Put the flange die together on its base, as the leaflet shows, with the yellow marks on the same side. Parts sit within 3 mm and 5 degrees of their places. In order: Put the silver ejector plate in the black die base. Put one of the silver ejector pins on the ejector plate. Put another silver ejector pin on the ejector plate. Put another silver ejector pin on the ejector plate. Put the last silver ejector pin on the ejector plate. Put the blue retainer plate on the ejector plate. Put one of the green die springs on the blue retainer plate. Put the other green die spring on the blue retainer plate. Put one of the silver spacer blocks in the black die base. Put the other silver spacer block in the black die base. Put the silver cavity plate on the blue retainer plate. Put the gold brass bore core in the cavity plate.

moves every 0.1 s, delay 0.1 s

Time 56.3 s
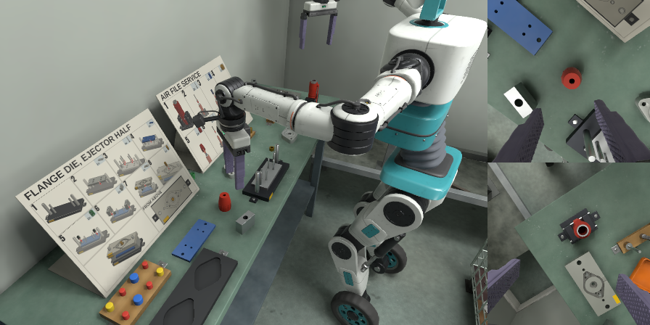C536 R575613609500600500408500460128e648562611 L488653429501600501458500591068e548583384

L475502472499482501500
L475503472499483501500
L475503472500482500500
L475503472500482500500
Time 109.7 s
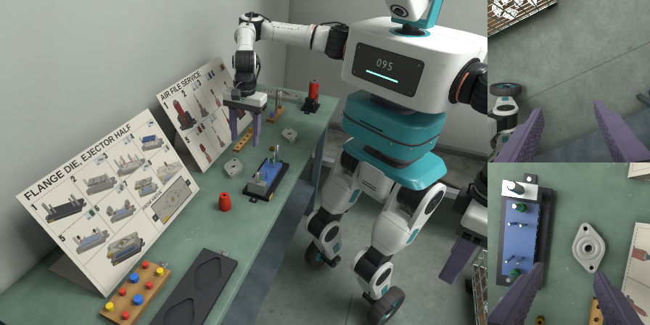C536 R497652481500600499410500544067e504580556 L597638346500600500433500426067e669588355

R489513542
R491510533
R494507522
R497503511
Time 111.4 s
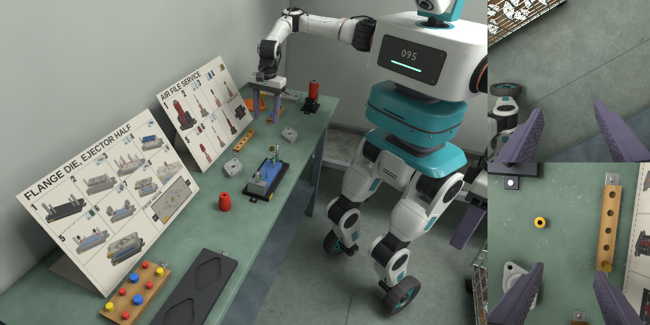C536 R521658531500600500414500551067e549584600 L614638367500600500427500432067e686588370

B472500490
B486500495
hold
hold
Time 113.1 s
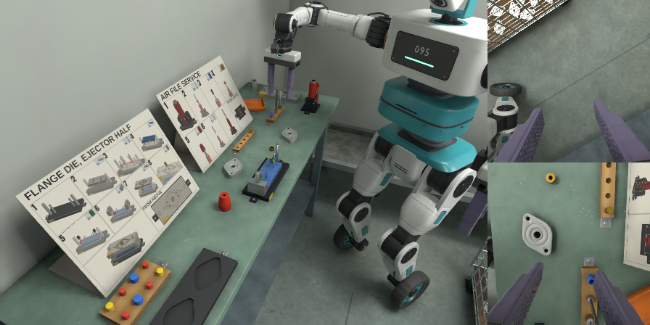C536 R531640550498600498418500558070e570582615 L621638375500600500425500434067e694588375

R491501548497513503500
R491506548498512503500
R491508548498512503500
R491508548498512503500e531511512
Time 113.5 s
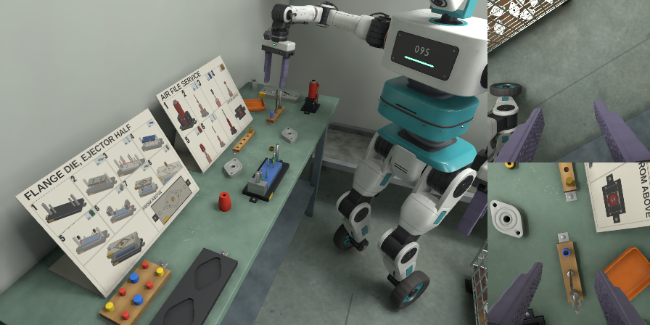C536 R527639571493600494431500572070e586585626 L621638375500600500425500434067e694588375

R491508549498512503500e529511511
R491508549498511503500
R491509549498511503500
R491508549498512504500
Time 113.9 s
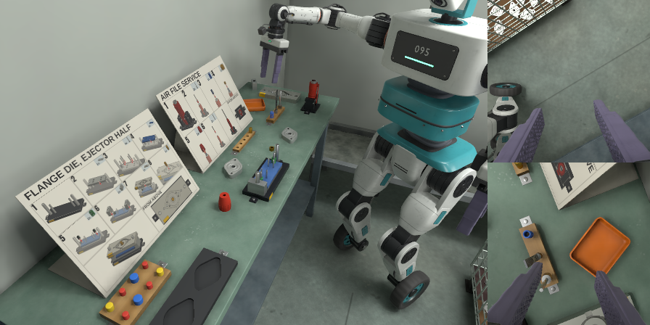C536 R523643592487599491445500584070e598589631 L621638375500600500425500434067e694588375

R491507549499512504500
R491508549499512504500e515505503
R491508549499512504500e512506502
R491507549500512504500e509504501
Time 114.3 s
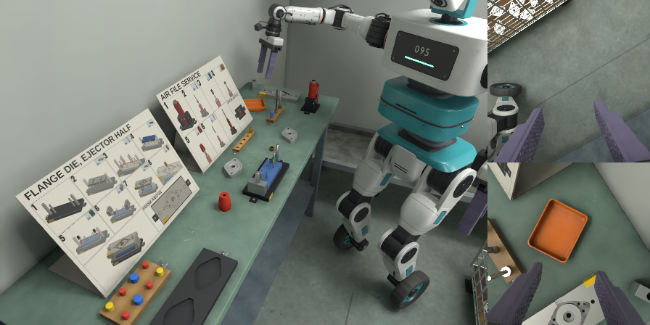C536 R519647614480598491462501592070e606591633 L621638375500600500425500434067e694589375

R491507549500512505500e504504500
R491509550500512505500
R491513549500512505500
R491517545500512504500
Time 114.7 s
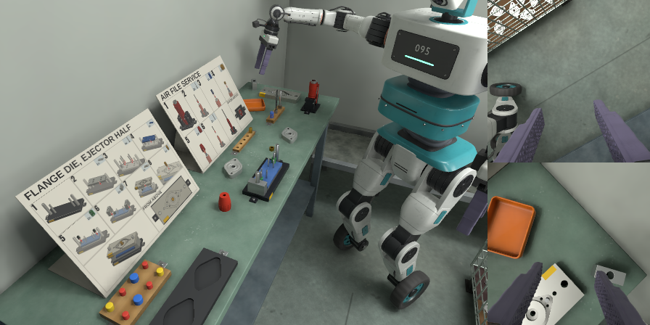C536 R515650637473596494479501598070e608592633 L621638375500600500425500434067e694588375

R493524534500508503500
R496530521501504502500e495506499
R497525510
R498516503
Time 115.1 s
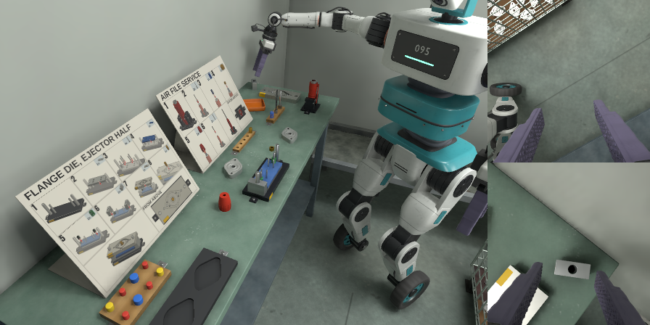C536 R512661652468595497492501600070e606593633 L621638375500600500425500434067e694588375

R500508500
hold
hold
hold
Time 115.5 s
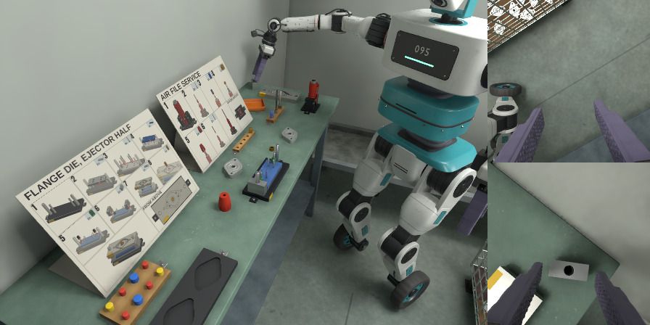C536 R512665653468595498492500600070e605594632 L621638375500600500425500434067e694588375

hold
hold
R499500499
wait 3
R500504500
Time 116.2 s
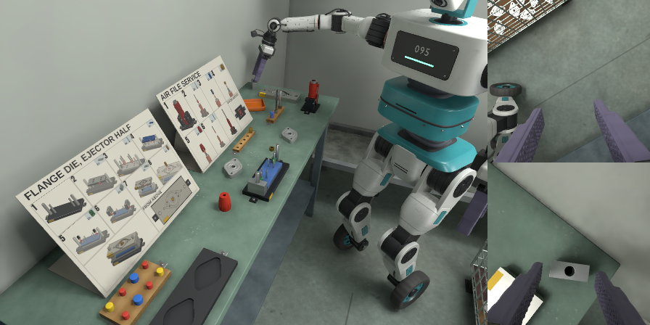C536 R512665653468595498492500600070e605594632 L621638375500600500425500434067e694588375

R500509500
R499513501
R499515501500501500500
R499513501
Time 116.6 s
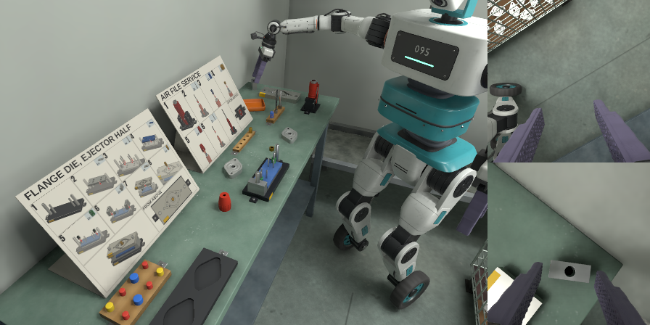C536 R512669653468595498492500600070e604594632 L621638375500600500425500434067e694588375

R500510501
R500505500
hold
R500500500
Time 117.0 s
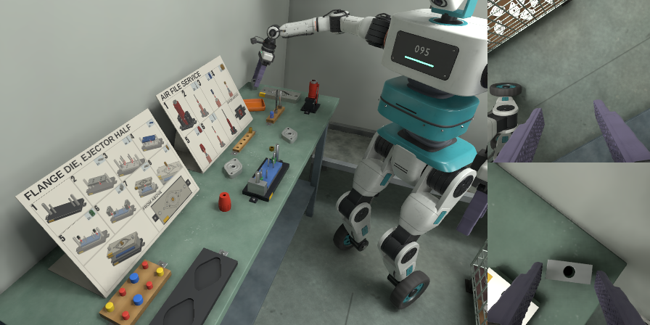C536 R512673653468595498493500600070e603594632 L621638375500600500425500434067e694588375

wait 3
R500500500500500500460
R500500500500500500460
R500500500500500500460
R500500500500500500460
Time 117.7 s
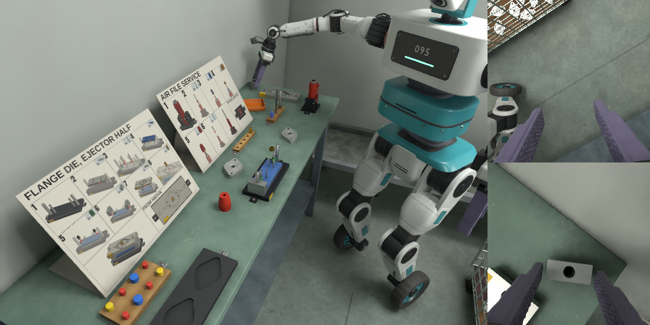C536 R512674653468595498493500600058e603594632 L621638375500600500425500434067e694588375

R500500500500500500490
R500500500500500500490
R500496500500500500490
R500490500
R499477499e504501501
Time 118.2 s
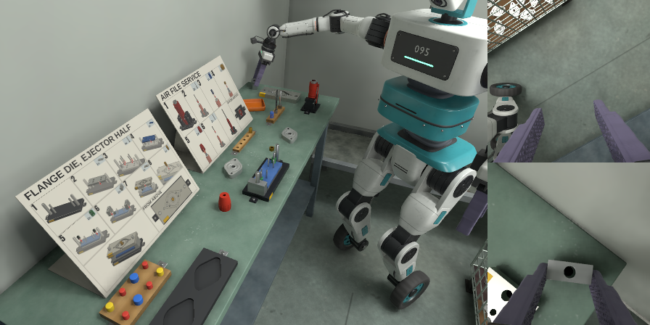C536 R512673653468595498493500600056e603594632 L621638375500600500425500434067e694588375

R500463498
R501457489500498501500
R502462475500495500500
R502472460500493500500e509501501
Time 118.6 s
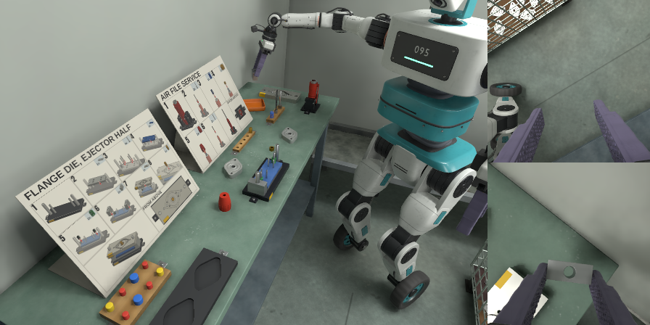C536 R512657650468595497490499600056e606593633 L621638375500600500425500434067e694588375

R503484450499491500500
R503491446499490500500
R504494445499490500500
R504494444499490500500e499501500
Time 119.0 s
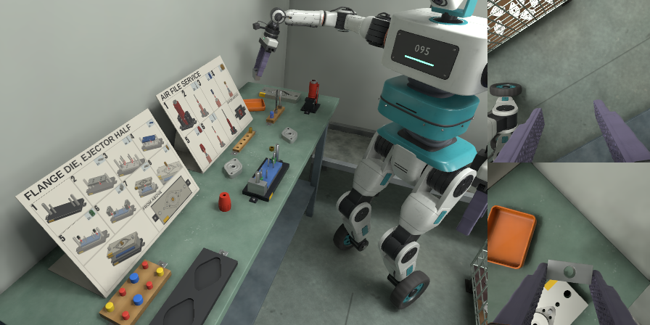C536 R513651628469595493477499597056e609592633 L621638375500600500425500434067e694588375

R504494445499490500500e495503499
R504493445499491500500
R504493445499491500500
R504493445500490500500
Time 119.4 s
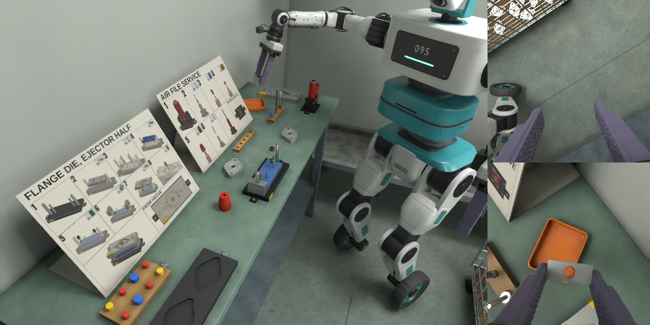C536 R515649604470595489463500593056e608592633 L621638375500600500425500434067e694588375

R504493445500490500500e483497497
R504493445499490500500e479499495
R504493446499490500500
R504493446499490500500
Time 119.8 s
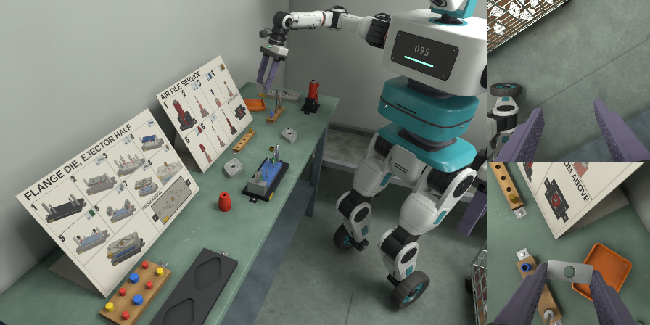C536 R517646579472595484450500586056e600590631 L621638375500600500425500434067e694588375

R504492446499490500500
R504492446500491500500
R505493445500491500500
R504493446499490501500
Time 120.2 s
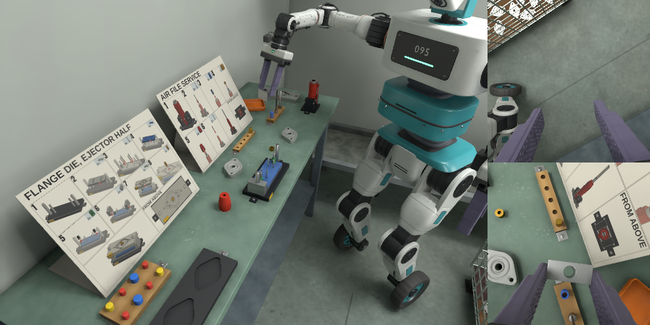C536 R519643555475595481438500578056e586586626 L621638375500600500425500434067e694588375

R504493446499490501500
R504493446499490500500
R504493446499491500500e467486470
R504493446499491500500e468487467
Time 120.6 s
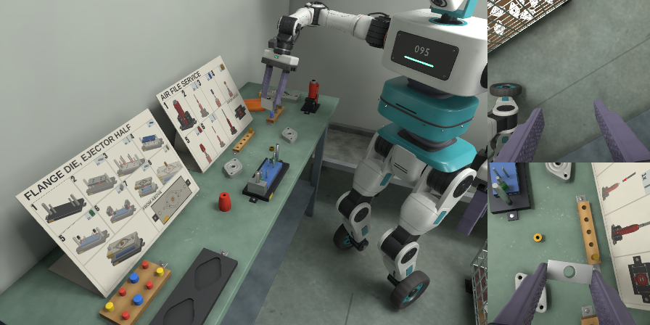C536 R521641530479595476426500567056e570582615 L621638375500600500425500434067e694588375

R504492447500490501500e470490465
R505493447500490501500e472489461
R504492446499491501500e475488458
R504494446499490500500
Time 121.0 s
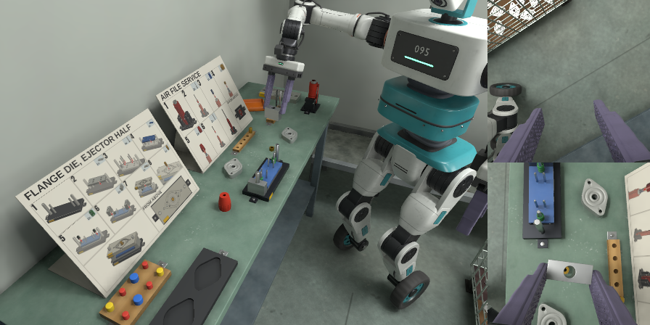C536 R523638506482595474417499556056e556576599 L621638375500600500425500434067e694588375

R504499448499489500500
R503509458499492501500
R502521473499496501500
R501525488
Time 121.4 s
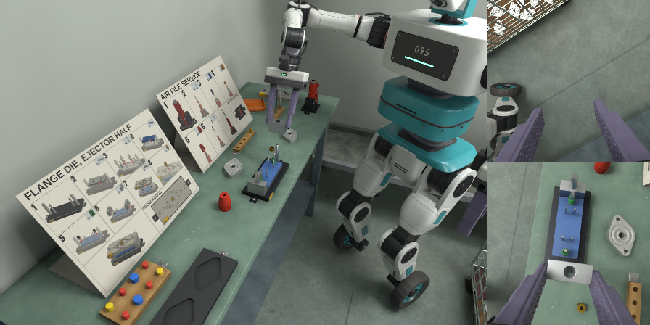C536 R525641485485595472410500544056e548574580 L621638374500600500425500434067e694588375

R500520497
R500512501
hold
hold
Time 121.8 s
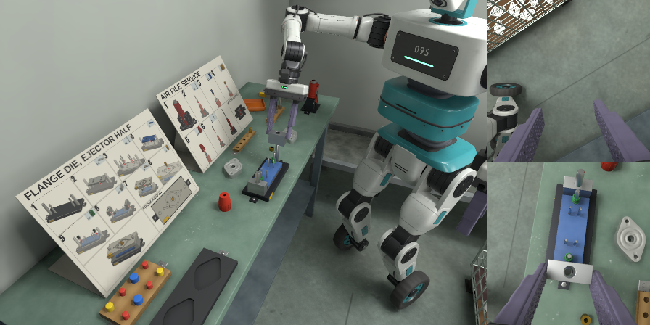C536 R525649483485595471410500544056e546578577 L621638375500600500425500434067e694588375

hold
R500499500
hold
R501502500
R501506501500501499500
R501512501
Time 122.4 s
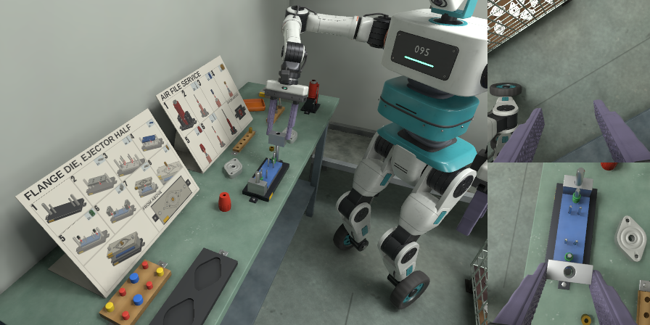C536 R525650483486595471410500544056e546579577 L621638375500600500425500434067e694588375

R500518500
R500523500e499506497
R500527500
R500527500
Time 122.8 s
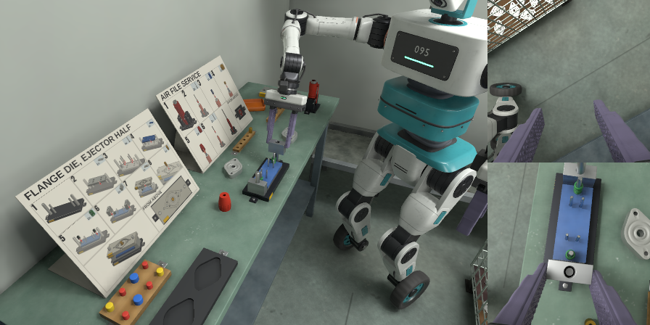C536 R525659483486595471411501545056e546581576 L621638375500600500425500434067e694588375

R500525500
R500517500
R500509500
R500504500
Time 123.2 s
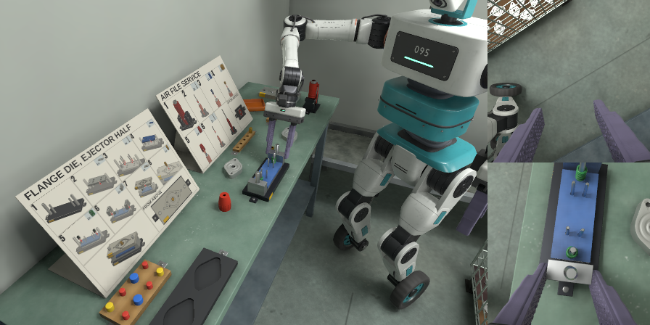C536 R525669483486595471411500545056e546586575 L621638375500600500425500434067e694588375

hold
hold
R500501500500500500514
R500501500500500500511
hold
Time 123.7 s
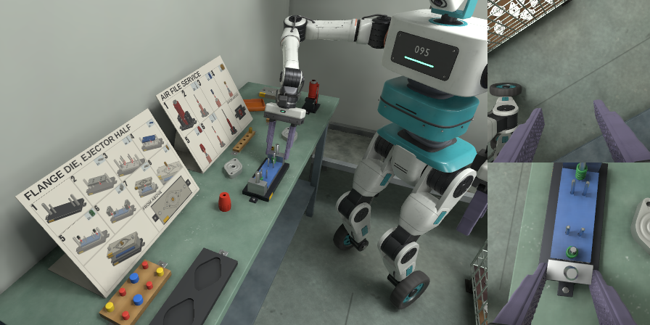C536 R525670483485595471411500545056e546587575 L621638375500600500425500434067e694588375

hold
R501498500
R501492500
R500482500
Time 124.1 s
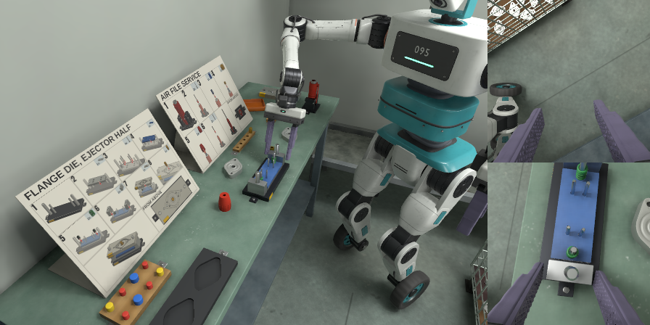C536 R525669483486595471411500545067e546587575 L621638375500600500425500434067e694588375

R500472501
R500463500
R500457500
R500456500e502479502
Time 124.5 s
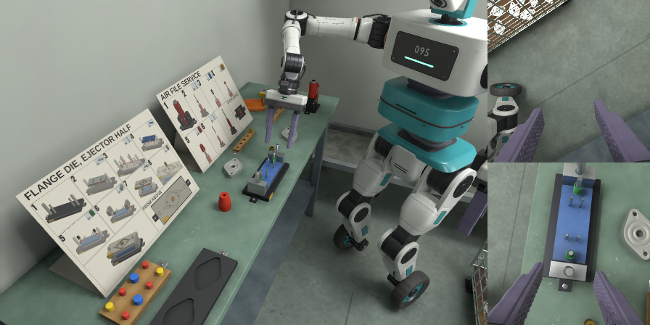C536 R525655483485595471411500545067e546582577 L621638375500600500425500434067e694588375

R500460500
R500469500
R500480500
R500489500
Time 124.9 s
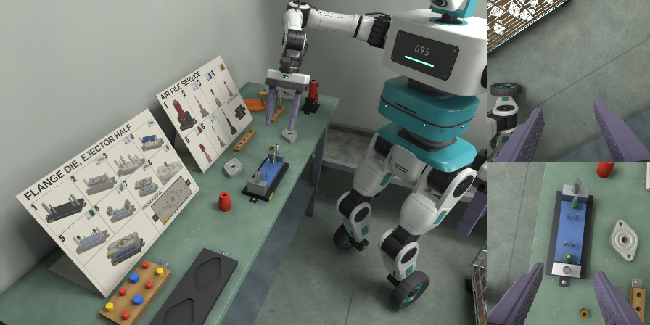C536 R525639484486595471411500545067e547574577 L621638375500600500425500434067e694588375

R500496500
hold
hold
B501500498
B501500492
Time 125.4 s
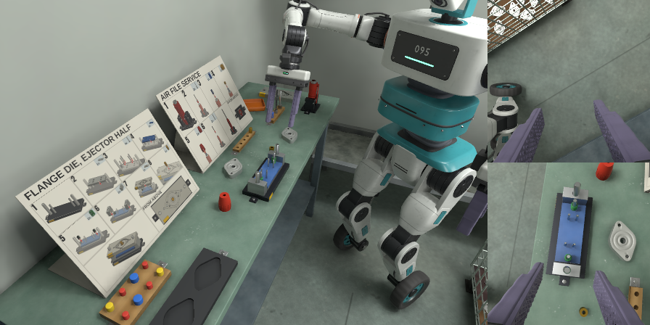C536 R525637484486595471411500545067e547573577 L621638375500600500425500434067e694588375

B501500482
R500500500 B501500473
R500500501 L499500501 B502500464
B503500456
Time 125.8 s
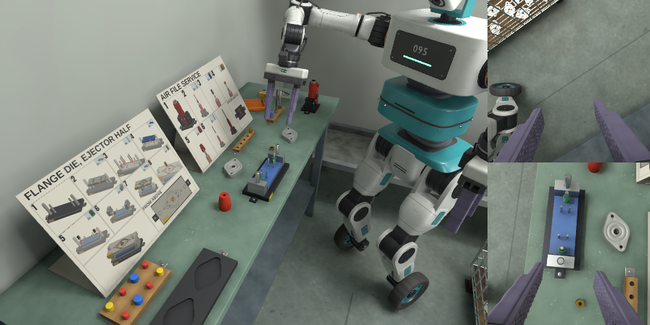C536 R524637490484595472413500549067e550573583 L614638377500600500422500438067e686588373

B503500449
B503500442
R500500501 B503500436
B504499431
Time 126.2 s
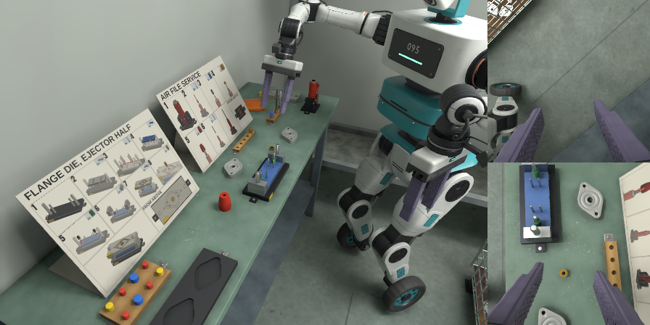C536 R521637511480595475422500562067e562573599 L592638385500600500413500451067e663588370

R500500501 L499500500 B504499427
B504500424
L500499501 B504500422
B504500421
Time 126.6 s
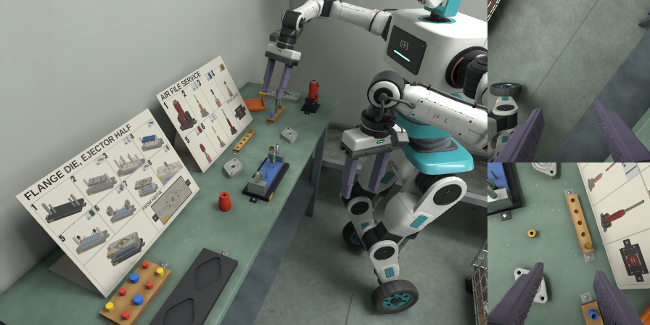C536 R524637543475595480438500578067e583574618 L564638403500600500404500472067e630588373

B504500422
L500500500 B504500423
B504499426
B504499429
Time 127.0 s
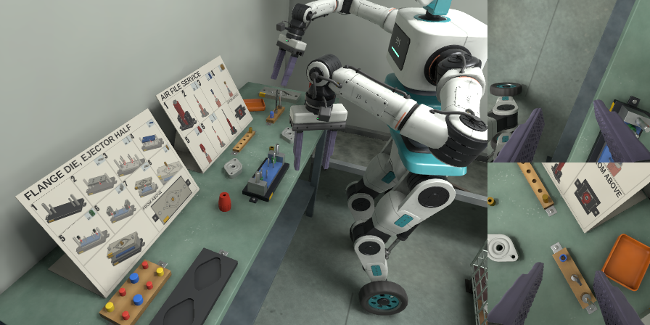C536 R534637574470595486459500591067e610573633 L539638430501600500400500496067e596588384

B504500434
B503500439
B503500446
B502500453
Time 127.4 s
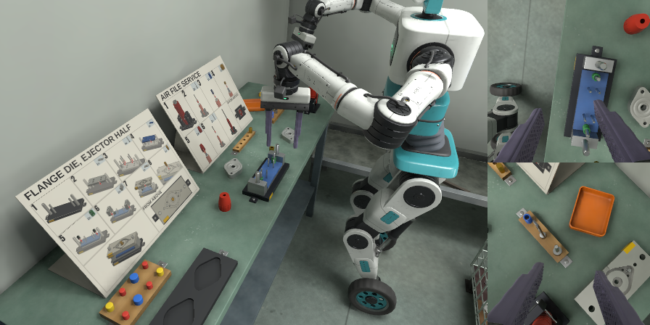C536 R549637599468595493479500598067e635574641 L524638456501600500401501517067e569588400

R499500500 L500500499 B502500461
R499500499 B502500469
B501500478
B501500487
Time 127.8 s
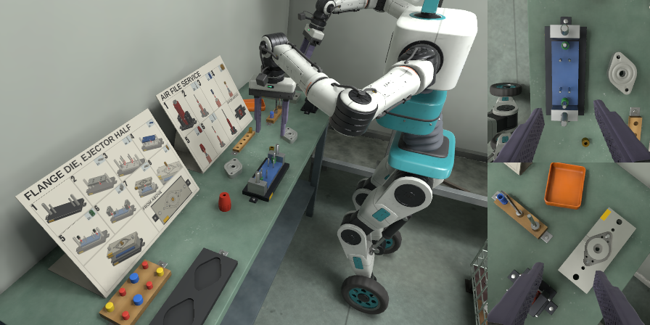C536 R560637612468595497491500600067e651573642 L517638473500600500404500529067e555588411

R500500499 L501500499 B502500493
R499500499 B509500486
B520499469
R500501503 B530499453
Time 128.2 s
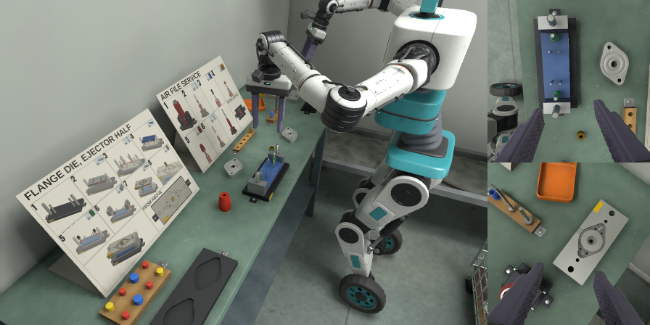C536 R562637615468595498495500600067e654573643 L515638479500600500406500533067e550588416

L498501503 B535499446
B533498448
B526499458
B515500475
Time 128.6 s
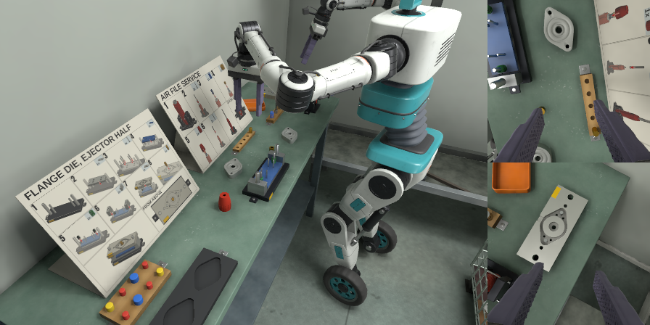C536 R568637637468595503511500599067e664573650 L499638510500600500412501547067e525588441

R500499498 L501499498
hold
hold
hold
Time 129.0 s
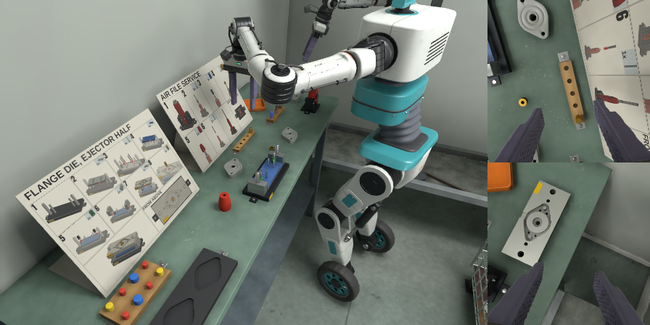C536 R570637642468595505515500599067e666574651 L496638518500600500414500551067e519588449

hold
hold
L500500499
R499500500
hold
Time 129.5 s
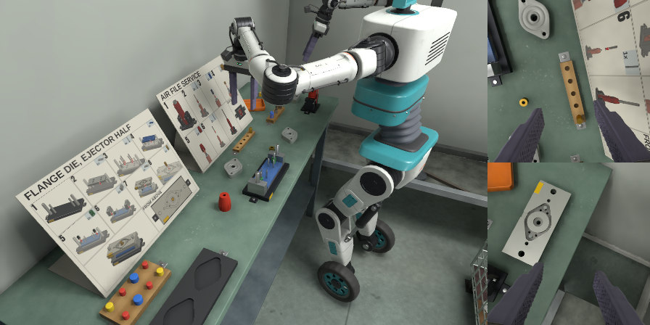C536 R571637642468595505515500599067e666573651 L497638518500600500414500551067e520588448

hold
R496504498500501499530
R490509495499503497500
R480516490499506493500
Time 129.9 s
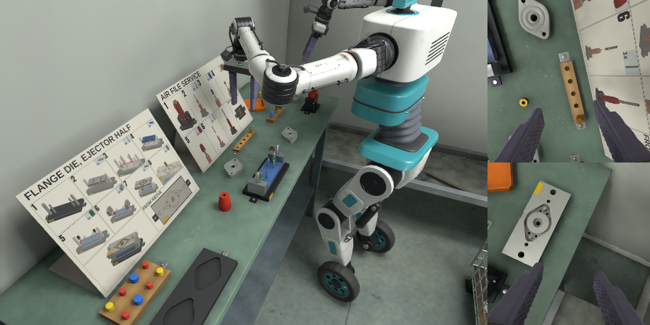C536 R570638642469595505515500599067e665574651 L497638518500600500414500551067e519588449

R471523485499509491500
R466527482498510490500
R464529481497511489500
R464531481496511489500
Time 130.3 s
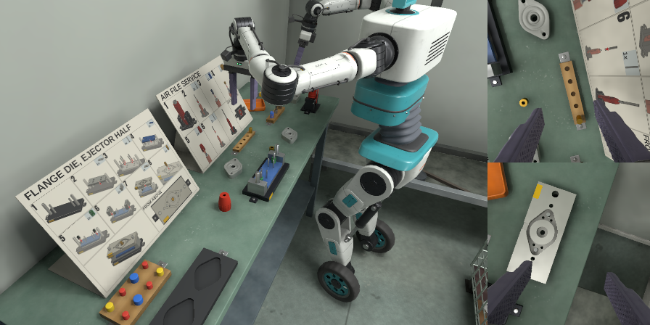C536 R558647636482598505527500596097e644575647 L496638518500600500414500551067e519588449

R466532482496511490500
R473535485497508492500
R482537490499505496500
R491529496500502499500
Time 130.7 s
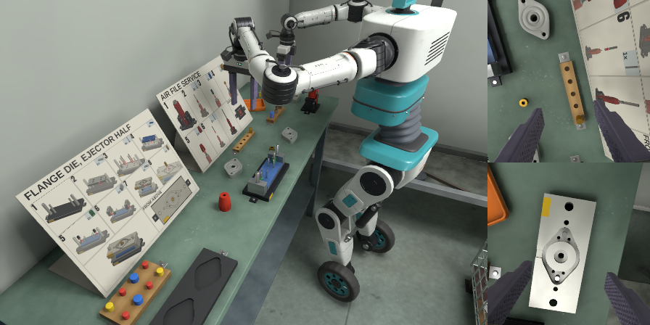C536 R544662628499600500542500591097e618584632 L496638518500600500414500551067e519588449

R497519500
R499509500
hold
hold
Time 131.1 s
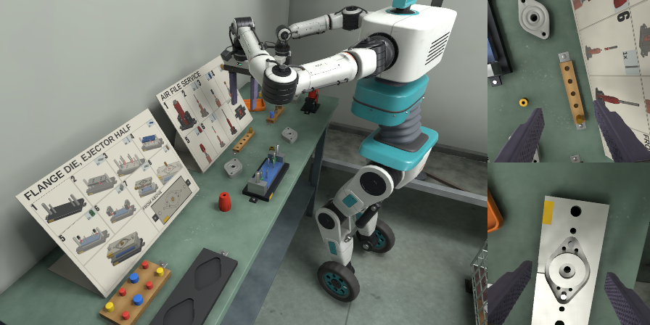C536 R541671626500600500544500590097e615589628 L497638518500600500414500551067e519588449

hold
hold
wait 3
R500504500
R500508500
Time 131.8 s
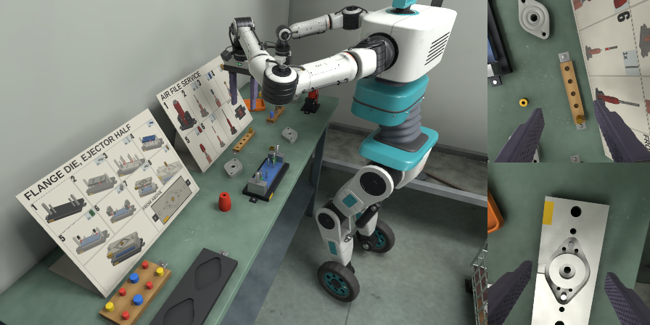C536 R541671627500600500544500590097e615589629 L496638518500600500414500551067e519588449

R500513500
R500515500500501500500
R500514500
R500510501
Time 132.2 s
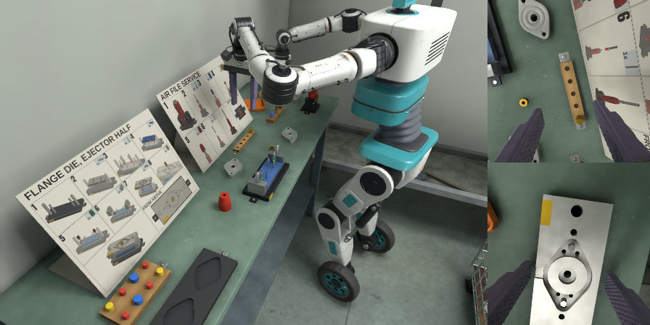C536 R541676626500600500544500590097e614592628 L496638518500600500414500551067e519588449

hold
R500501500
hold
R500500500
